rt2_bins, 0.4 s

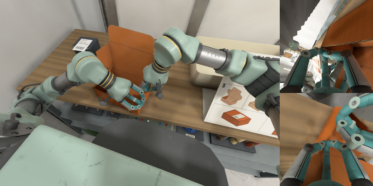R 405 93 931, 5 25 -97, 13 96 25, 0, tips 0 -5 147, 6 5 145, -6 4 146. L 331 103 922, 10 -68 -73, 42 69 -59, 0, tips 0 -2 136, 5 -8 142, -5 -8 142. Base. Head 19 55. Camera 88 22 1364, 54 18 -82, 32 -95 0

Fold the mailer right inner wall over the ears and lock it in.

0 128 128 128 128 128 128 255 128 103 137 150 140 140 105 141 140 128 131 128 128 128 128 210 128 128 128 128 128 128 128 128 128 128 128 128 128 128
